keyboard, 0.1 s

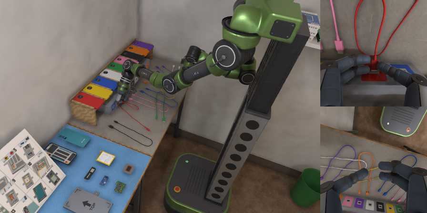R 247 936 1318, -6 100 3, -1 3 -100, 18, tips 0 -19 129, 12 17 130, -12 17 130. L -148 1028 1130, -10 100 0, -40 -4 -91, 12, tips 0 15 129, 12 -14 131, -12 -14 131. Base. Camera 1063, 6 68 73, 100 -9 0

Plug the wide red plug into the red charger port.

L> d4 f1 i1 e2 j2 z3 thumb 0 1 0
